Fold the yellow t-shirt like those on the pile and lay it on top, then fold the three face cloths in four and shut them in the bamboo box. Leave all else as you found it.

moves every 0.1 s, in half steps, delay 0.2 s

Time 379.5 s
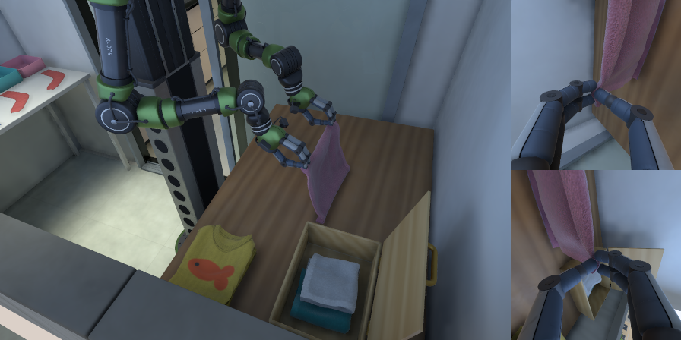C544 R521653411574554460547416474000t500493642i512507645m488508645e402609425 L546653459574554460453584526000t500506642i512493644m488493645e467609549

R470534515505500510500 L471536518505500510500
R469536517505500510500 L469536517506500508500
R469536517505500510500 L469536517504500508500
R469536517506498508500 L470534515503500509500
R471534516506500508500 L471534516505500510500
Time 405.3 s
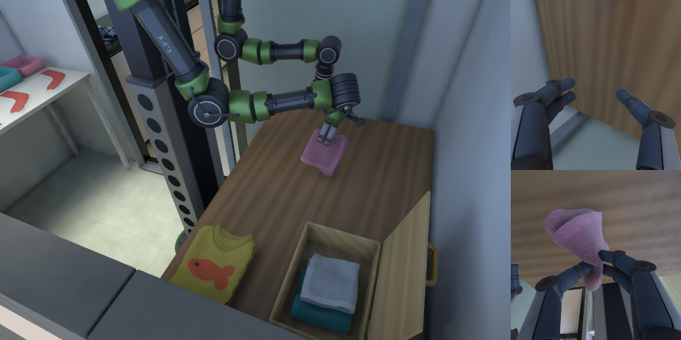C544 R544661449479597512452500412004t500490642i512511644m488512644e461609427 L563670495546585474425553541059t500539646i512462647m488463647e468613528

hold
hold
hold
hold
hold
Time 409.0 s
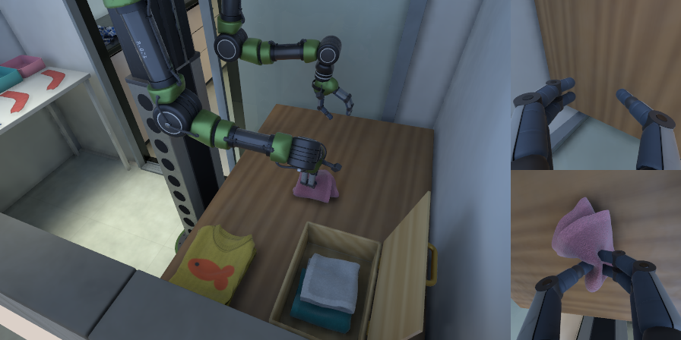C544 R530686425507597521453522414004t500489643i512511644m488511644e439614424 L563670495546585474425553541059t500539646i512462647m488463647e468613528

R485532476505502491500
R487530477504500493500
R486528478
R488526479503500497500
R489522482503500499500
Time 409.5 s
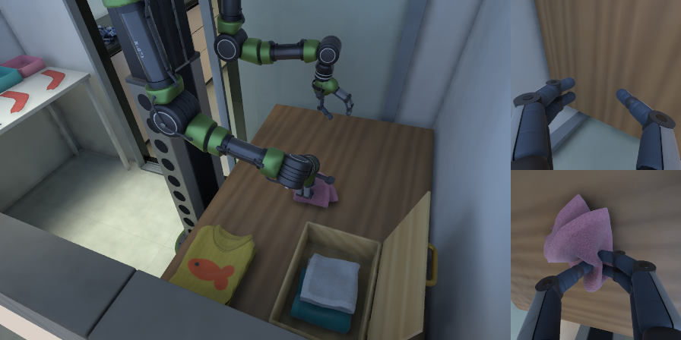C544 R528692420513596525454528416004t500489643i512511644m488511644e438614423 L563670495546585474425553541059t500539646i512462647m488463647e468613528

R489522482503500499500
R491520484503500499500
R490518486503500499500
R493512489503500499500
hold
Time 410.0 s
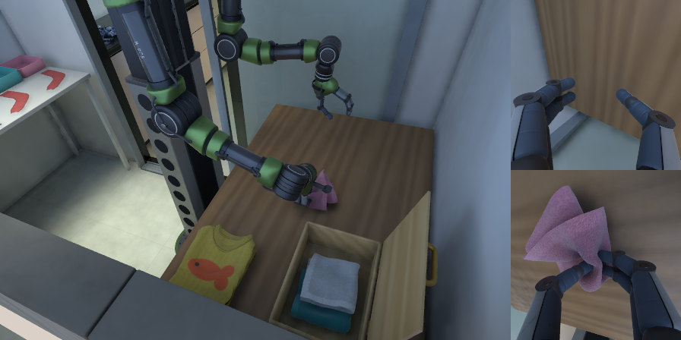C544 R526695417514595527455530416004t500489643i512511644m488511644e439614422 L563670495546585474425553541059t500539646i512462647m488463647e468613528

hold
hold
hold
hold
hold
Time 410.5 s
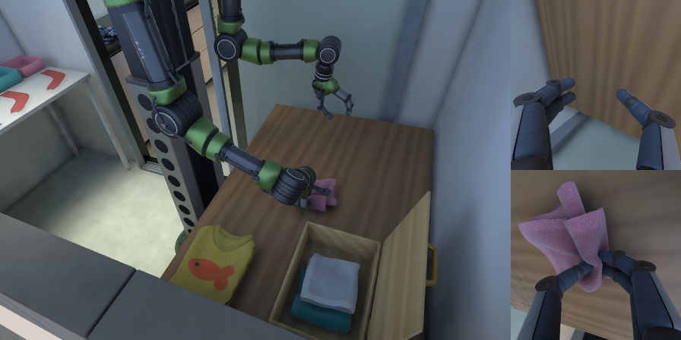C544 R526696416515595528455531416004t500489643i512511644m488511644e440614422 L563670495546585474425553541059t500539646i512462647m488463647e468613528

hold
R498502499490500505500
R498502499482500511500
R496502499471500516500
R497502497466500518500
R497500497464500519500
R497500495467500516500
R497500495475500513500t500512495i500491497m500491497
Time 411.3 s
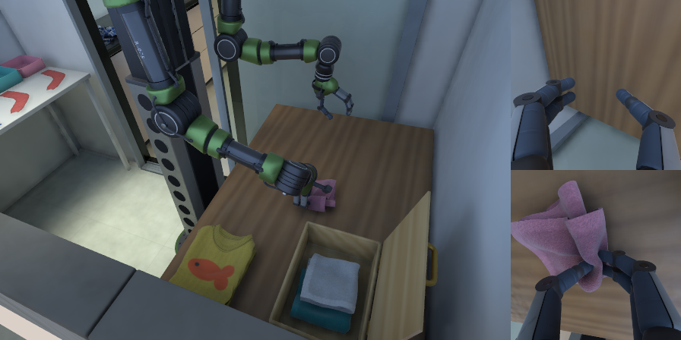C544 R525696415507599514453515413004t500490643i512511644m488511644e438614424 L563670495546585474425553541059t500539646i512462647m488463647e468613528

R498500493t500499500i500501500m500501500
R496502492t500489503i500509502m500509502
R494502492t500489503
R494502492t500485502i500513501m500513501
R494502492i500506501m500506501
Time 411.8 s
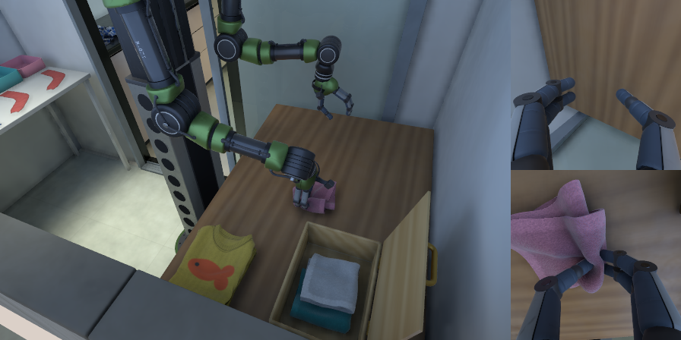C544 R524696414500600500453500412015t500484644i512516646m488516646e438614424 L563670495546585474425553541059t500539646i512462647m488463647e468613528

R494500492t500487500i500507500m500507500
R494500492t500490500i500503500m500503500
R492498491495500503500
R493498489492500504500
R492494487487500506500t500499501
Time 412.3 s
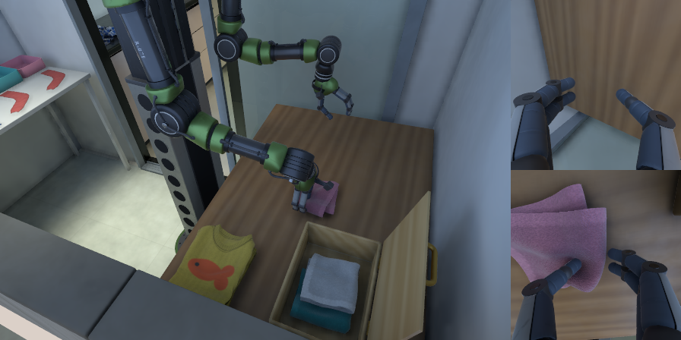C544 R523696412500600500453500412042t500467645i512526647m488527646e438614424 L563670495546585474425553541059t500539646i512462647m488463647e468613528

R491492484487500508500t500501501
R492490487485500508500t500503500
R492488487485500508500t500504500
R494486492485500508500t500505500
R496484494487500508500t500505500
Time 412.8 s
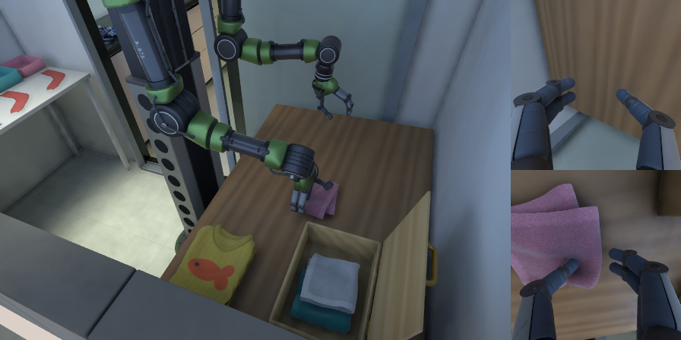C544 R522694409496600492453491412043t500467646i512527647m488527646e437614424 L563670495546585474425553541059t500539646i512462647m488463647e468613528

R497482497
R499480497497500501500
R501476498
R501472498503500497500
R501470498505500497500
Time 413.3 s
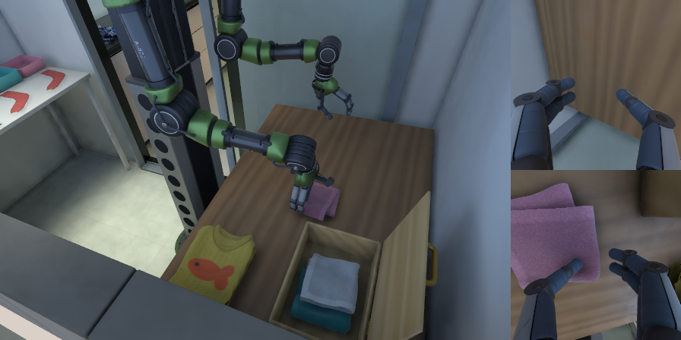C544 R521691408492599486453484413038t500472646i512527647m488527646e437614425 L563670495546585474425553541059t500539646i512462647m488463647e468613528

R503466497505500497500
R503464497505500497500
R505460497
R505458497505500497500
R505458497
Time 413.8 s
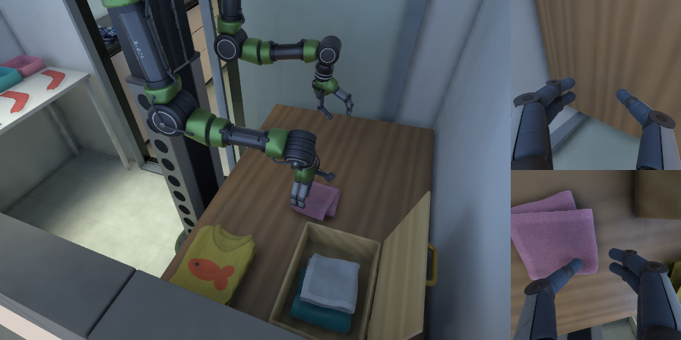C544 R522684408494599489453487413038t500472646i512527647m488527646e436614425 L563670495546585474425553541059t500539646i512462647m488463647e468613528

R503468497
hold
hold
hold
hold
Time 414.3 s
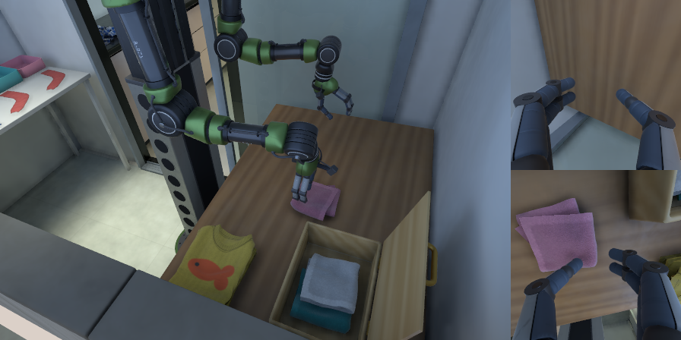C544 R523678407495599491453489412038t500472646i512527647m488527646e436614425 L563670495546585474425553541059t500539646i512462647m488463647e468613528

R509506516503500499500t500499500i500501500m500501500
R519510532t500498500i500503500m500503500
R528516543505500497500
R530518548t500497500i500503500m500503500
R529520546505500497500
